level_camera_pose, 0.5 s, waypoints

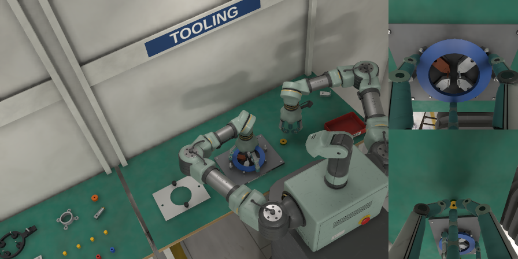R 195 1457 1162, 0 100 0, -14 0 -99, 12, tips 0 -15 147, 12 7 146, -12 7 147. L 1 1499 1066, 0 100 0, 55 0 84, 138, tips 0 79 147, 66 -37 148, -66 -38 148. Base. Camera 1535, -12 76 64, 99 16 0
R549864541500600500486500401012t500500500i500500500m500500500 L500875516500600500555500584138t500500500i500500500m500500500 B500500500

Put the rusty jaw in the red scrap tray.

R549864541500600500486500401013 L490863512500600500555500584122t500473505i463521503m538524502
